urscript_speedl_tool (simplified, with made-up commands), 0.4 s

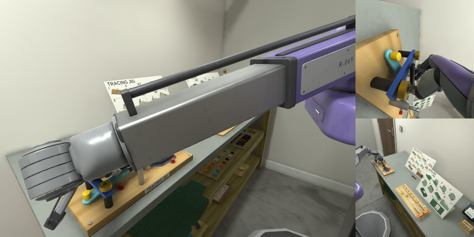R -179 278 396, 46 63 63, -78 -6 63, 18, tips 15 30 122, 23 64 123, 6 62 121, -8 30 65, -18 31 58. Base. Camera 358, 0 32 95, 100 1 0

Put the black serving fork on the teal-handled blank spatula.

speedl(in_tool([0.002, 0.002, 0.003, 0.00, 0.00, 0.00]), a=5)
rq_move(246)
set_thumb([-0.003, -0.013, 0.005])
set_index([0.002, 0.011, 0.002])
set_middle([0.000, 0.000, 0.000])
set_ring([0.000, 0.000, 0.000])
set_little([0.000, 0.000, 0.000])
set_base([0.000, 0.000, 0.000])
